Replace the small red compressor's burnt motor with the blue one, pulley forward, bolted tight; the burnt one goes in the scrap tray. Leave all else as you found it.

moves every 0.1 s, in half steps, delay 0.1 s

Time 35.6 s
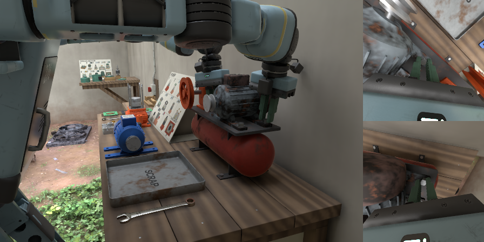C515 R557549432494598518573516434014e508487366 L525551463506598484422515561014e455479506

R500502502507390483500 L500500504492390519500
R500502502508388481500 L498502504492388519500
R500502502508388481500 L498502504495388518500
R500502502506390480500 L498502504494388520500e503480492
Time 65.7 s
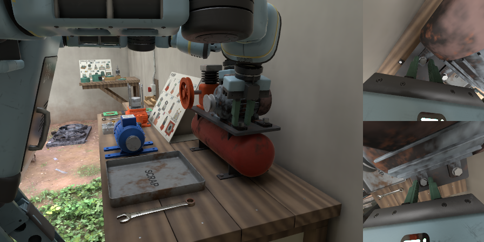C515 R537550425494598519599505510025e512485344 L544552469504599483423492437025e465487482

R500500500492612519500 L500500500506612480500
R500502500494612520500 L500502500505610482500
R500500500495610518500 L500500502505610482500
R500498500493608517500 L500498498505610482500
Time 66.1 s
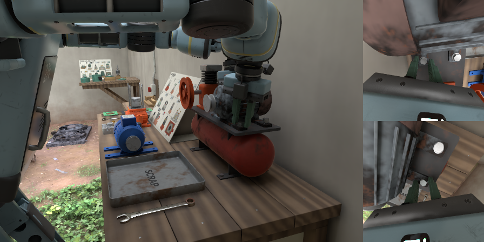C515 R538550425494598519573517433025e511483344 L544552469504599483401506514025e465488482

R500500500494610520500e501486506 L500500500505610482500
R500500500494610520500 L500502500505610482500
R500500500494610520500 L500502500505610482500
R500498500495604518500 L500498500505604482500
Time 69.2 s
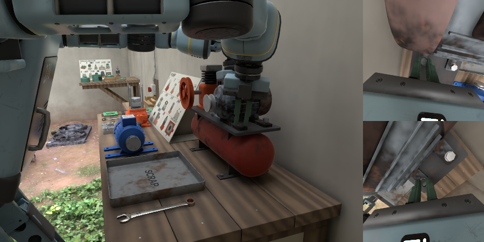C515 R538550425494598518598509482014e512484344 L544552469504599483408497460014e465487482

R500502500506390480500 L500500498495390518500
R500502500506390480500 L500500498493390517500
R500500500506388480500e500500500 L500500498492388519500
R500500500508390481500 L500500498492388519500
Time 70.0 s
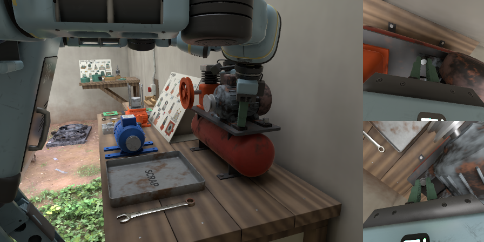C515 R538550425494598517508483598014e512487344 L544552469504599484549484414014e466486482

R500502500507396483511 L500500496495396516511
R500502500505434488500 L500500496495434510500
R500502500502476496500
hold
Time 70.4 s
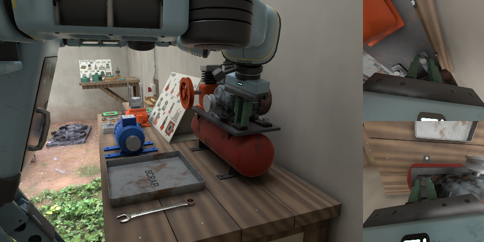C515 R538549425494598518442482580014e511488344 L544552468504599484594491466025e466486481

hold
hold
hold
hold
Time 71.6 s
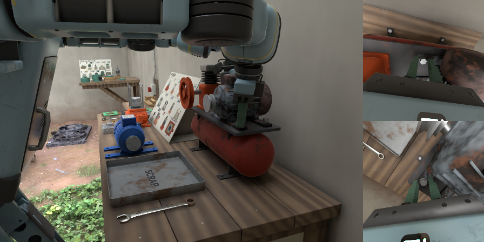C515 R538550425494598518542486590025e512487344 L544551469504599483517483403025e466487482

R500498500494612520500 L500500500506612480500
R500502500492610519500 L500500500506610480500
R500500500492610519500 L500500500505610482500
R500500500495612518500 L500500500505612482500
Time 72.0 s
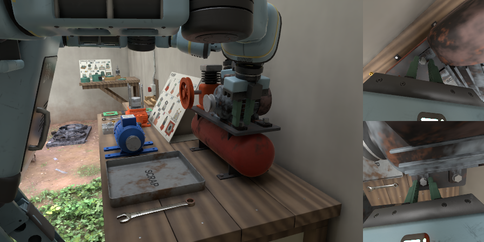C515 R538550425493598518595501530025e512485344 L544551469504599484437490423025e465487482

R500500500495612518500e500488500 L500500498505610482500
R500500500494610520500 L500500500505610482500
R500498502494608520500 L500500500503610482500
R500500500492610519500 L500502500503612482500
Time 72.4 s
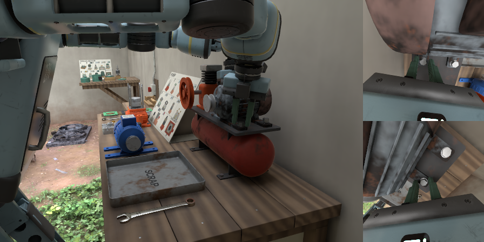C515 R538550425494598518586515451025e512483344 L544551469504599483400503494025e465488481

R500500500492612519500 L500500500506612480500
R500500500494612520500e500486502 L500500500506612480500
R500500500495610518500 L500500502505610482500
R502498500495610518500 L500502500505610482500
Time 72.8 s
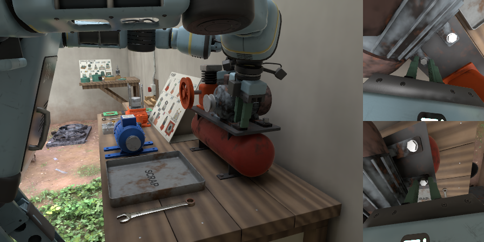C515 R538550425494598518519519404025e511482345 L544552469504598483429515569025e465488482

R500500498495602518500 L500500498505602482500
R500500500497564512500 L500500500503564488500
R500500500498522504500 L500498500502522496500
L500500500500504500500
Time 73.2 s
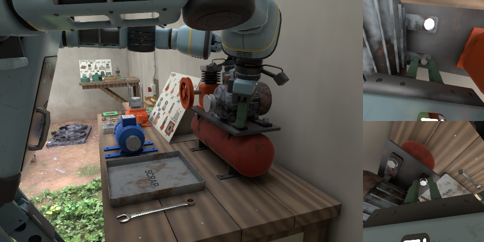C515 R538550425494598519460515409025e511480345 L544552469504598483482517597025e465489482

R500500500500500500475 L500500500500500500475
R500500500
hold
hold
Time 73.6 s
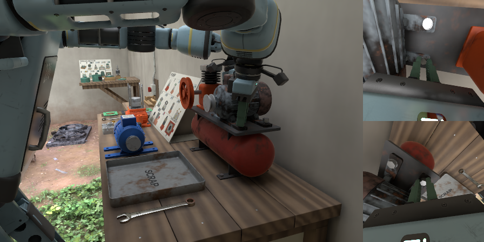C515 R538550425494598518460514410014e511480345 L544552469504599483482517597014e465489482

hold
hold
R500500500503454492500 L500500498497454508500
R500500500505408484500 L500500498495408516500
R500500500508392481500 L500500498493390517500
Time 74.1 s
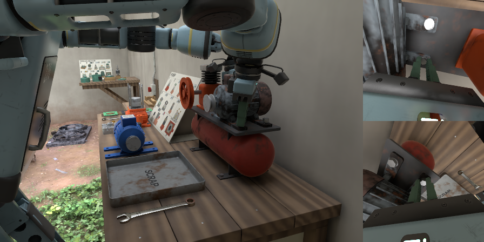C515 R538550425494598518472515405014e511480345 L544552469504599484469516594014e465488482

R500500500508390481500 L500500498493390517500
R500500500508390481500 L500500498493390517500
R500500500508390481500e500504494 L500500498493390517500e502492500
R500502500507390483500 L500500498495390518500
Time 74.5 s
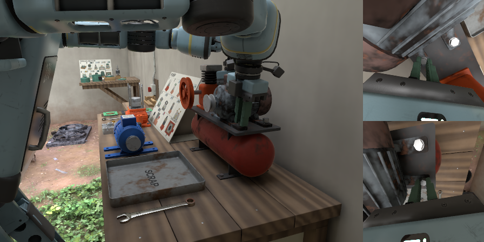C515 R538549425494598517552518416014e512483345 L544552469504599484409510540014e465488482

R500502500507388483500 L500500498495390518500
R500502500507388483500 L500500498494390520500
R500502500507390483500 L500500498492388519500
R500502500507390483500 L500500498494388520500
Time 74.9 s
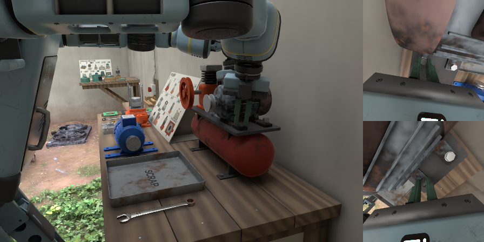C515 R538549425494598518598509483014e512484344 L544551469504599483408497460014e465487482

R500502500506390480500 L500500498495390518500
R500502500506388480500e500500498 L500500498493390517500
R500500500508390481500 L500500498493390517500
R500500500508390481500 L500500498492390519500
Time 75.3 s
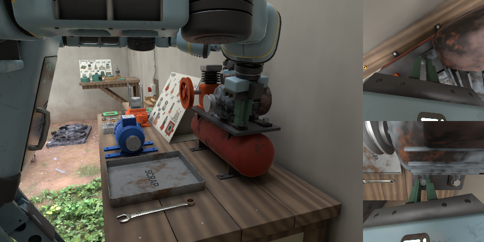C515 R538549425493598518579494561014e512486344 L544551469505599484468486406014e465486482

R500500500508390481500 L500500498492390519500
R500500500508390481500 L498500498493388517500
R500500500508390481500 L498500496493390517500
R500500500508388481500 L500500496492390519500
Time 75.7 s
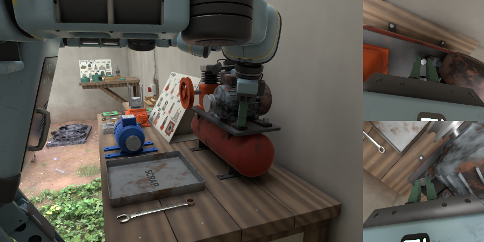C515 R538549425493598517509483598014e512487344 L544551469504599484549484414014e465486482

R500502500507396483511 L500500496493396517511
R500502500507436489500e500498496 L500500496495436510500
L500500496498476504500
hold
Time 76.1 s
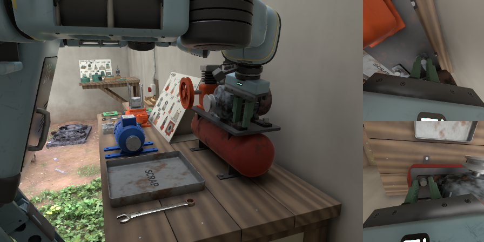C515 R538550425494598518442482580025e512488344 L544551469504599484594490466014e465486482

R500500498500500500500
hold
hold
hold
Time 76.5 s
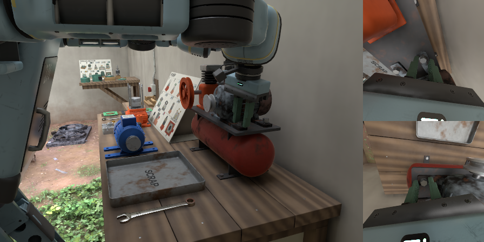C515 R538549425494598518441482579025e512487344 L544551468504599483594491468025e466486482

R500500500500508502500 L500500502500508498500
R500500500497546508500 L500500500503546492500
R500500500495586516500 L500500500505588486500
R500500500495606518500 L500502500505606482500
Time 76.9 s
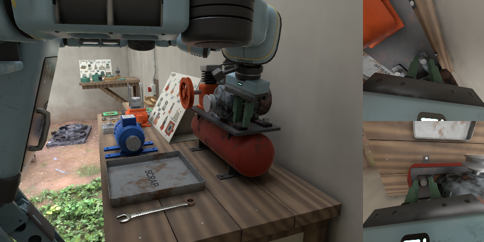C515 R538549425494598518454481587025e512487344 L544551469504599483588489454025e465486482

R500500500495610518500 L500502500505610482500
R500500500494610520500 L500500500505610482500
R500500500494612520500e500490502 L500500500505612482500
R500500500494610520500 L500500500505610482500
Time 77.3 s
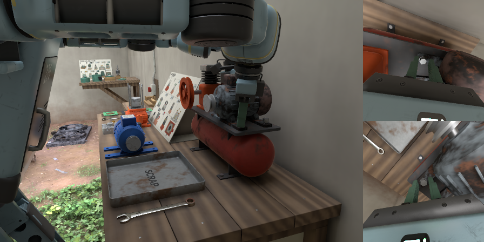C515 R538549425494598518533484593025e512487344 L544551469504599484526483405025e466487482

R500498502494610520500 L500500500506610480500
R500502500492610519500 L500502500506612480500
R500500500492610519500 L500500500505612482500
R500500500494612520500e500488500 L500500500505610482500
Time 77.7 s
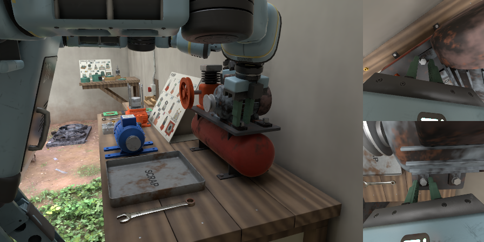C515 R538549425494598518592499540025e512485344 L544551469504599483446488417025e465487482

R500500498495610518500 L500500500505610482500
R500498500495610518500 L500500500505610482500
R500500500494610520500 L500500500505610482500
R500500500494612520500 L500500500505612482500
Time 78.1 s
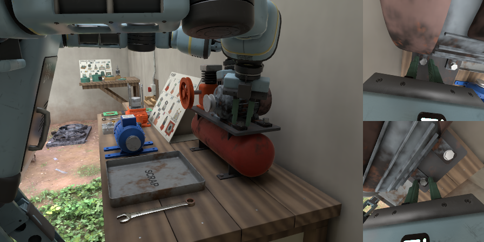C515 R538549425494598518591513460025e512483344 L544551469504599484401501483025e465488482

R500500500492610519500 L500500500505612482500
R500500500494610520500e500486504 L500500500505610482500
R500500500494610520500 L500500500505610482500
R500498500494610520500 L500500500505612482500
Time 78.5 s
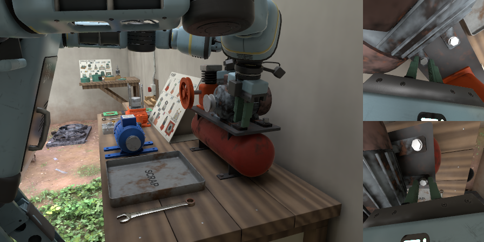C515 R538550425494598518529519406025e512482345 L544551469504599484422513561025e465488482

R500502500495602518500 L500502500505602482500
R502500500495564510500 L500500500503564488500
R500500502498524504500 L500498500500524496500
hold
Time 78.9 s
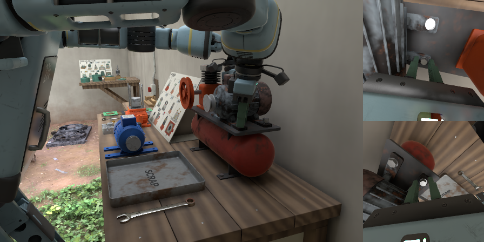C515 R538550425494598518461515409025e511480345 L544552469504599484480517597025e465489483

R500500498500500500475 L500500500500498500475
hold
L500500500500500500500
R500500500
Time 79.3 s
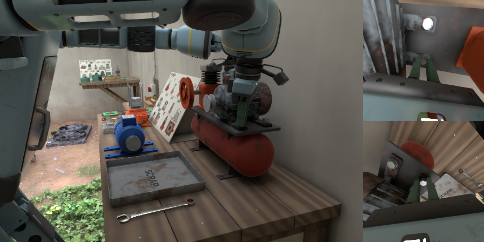C515 R538549425494598518459514410016e511480345 L544552469504599483482517597014e465489483

hold
hold
R500500500503454492500 L500500498497454508500
R500500500505408484500 L500498498495408516500e502492496
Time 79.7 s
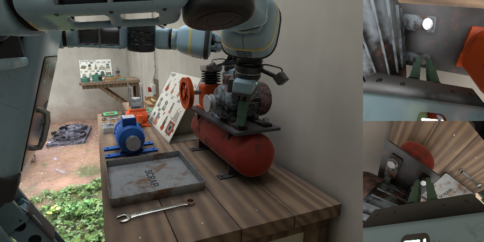C515 R538549425494598518459514410014e511480345 L544552469504599484482517597014e465489482

R500500500508390481500 L500500498493390517500
R500500500510390481500 L500500498493390517500
R500500500508390481500 L500500498493390517500
R500500500508390481500 L500500498493390517500
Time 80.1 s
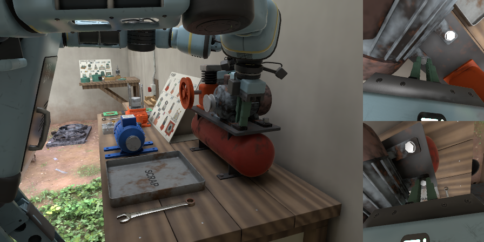C515 R538549425494598518533519407014e512482345 L544551469504599484420513558014e465488482

R500502500507388483500e500504496 L500500498495388518500
R500502500507388483500 L500500498494388520500
R500502500508390481500 L500500498492390519500
R500502500508390481500 L500500498495390518500
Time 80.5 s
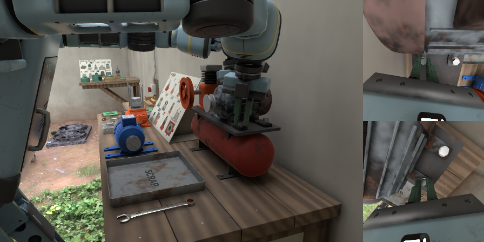C515 R538549425494598518592513463014e512483345 L544551469504599484402501479014e465487482

R500502500505390482500 L500500498495390518500
R500502500505390482500 L500500498492390519500
R500502500506388480500 L500500498492388519500
R500502500508388479500 L500500498492388519500
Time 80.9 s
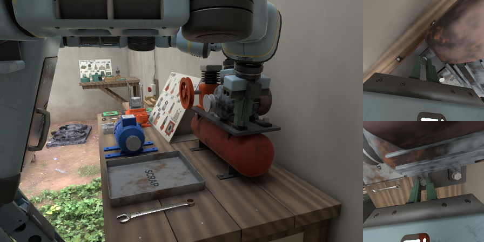C515 R538549425493598518591498543014e512486344 L544551469504599484449488415014e465487483

R500500500508390481500e498500498 L500500498493390517500
R500500500508390481500 L500500498492388519500
R500500500508388481500 L498500498492388519500
R500500500508388481500 L498500496495390518500
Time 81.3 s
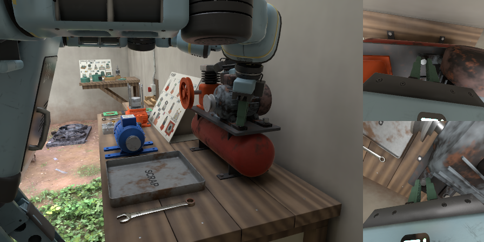C515 R538549425493598517529485595014e511486344 L544551469504599484530483406014e466487481

R500500500508388481500 L500500496495390518500
R500502500508398481511 L500500496493396517511
R500502500507436489500 L500500496495434512500
R500502500504476496500 L500500500498476504500
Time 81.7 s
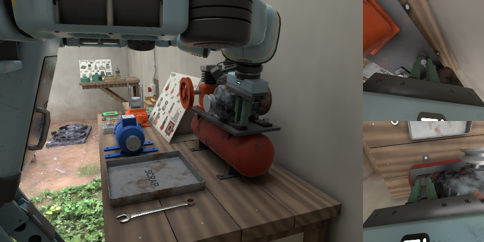C515 R538549425494598517450482585016e511488344 L544551469504599484590489458019e466486481

hold
hold
hold
R500500498500508502500 L500502500500508498500
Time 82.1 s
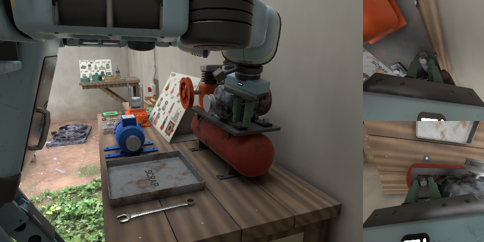C515 R538549425494598518441482579025e511488344 L544551469504598483594491468025e465486482

R500500498497546508500 L500502500503546492500
R500500500495586516500e502490502 L500500500505588486500
R500498502495606518500 L500500498505606482500e502496496
R500498500494610520500 L500500500505610482500
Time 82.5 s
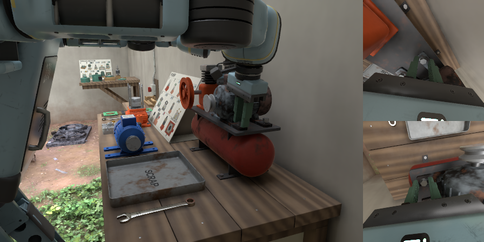C515 R538549425494598518471481594025e512487344 L544551469504599483578486439025e465486482

R500498500494610520500 L500498500505610482500
R500502500492610519500 L498502500505610482500
R500500502492610519500 L500500500506610480500
R500498500495610518500 L502498502506610480500
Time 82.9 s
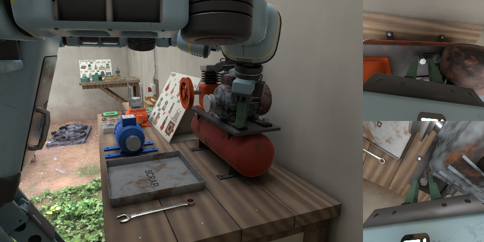C515 R538549425494598518552488585025e511486344 L544551469504599483505483402025e466486481

R500500500495612518500e500490498 L500500500505612482500
R500500498494612520500 L500502498505612482500
R500500500494610520500 L500500498505612482500
R500500500494610520500 L500500502505610482500
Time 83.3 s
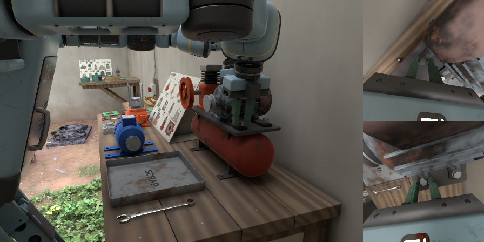C515 R537549425494598518598503519025e512485344 L544551469504599483429491430025e465487482

R500500500494610520500 L500500500505610482500
R500500500494610520500e500488502 L500500500505610482500
R502500500492610519500 L500500500505610482500
R500500500493610517500 L500500500503610482500
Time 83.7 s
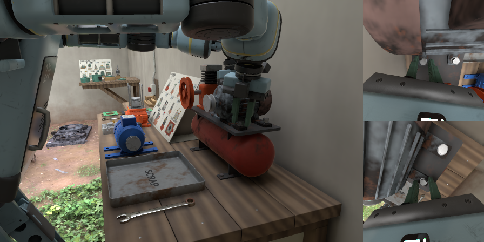C515 R538549425493598519580516442025e512483344 L544551469504599484400504504025e465487481

R498502500495610518500 L500502500505610482500
R500498500494610520500 L500500500506610480500
R502498500494612520500e500486504 L500500500506612480500
R500500500495604518500 L500500502505604482500
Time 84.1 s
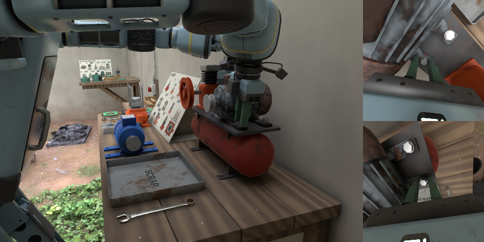C515 R538549425494598519509519402025e511482344 L544551469504599483437515576025e465488482

R500500500497566512500 L500500500503566490500
R500500500
L500500498500504500500
R500500500500500500475 L500500500500500500475
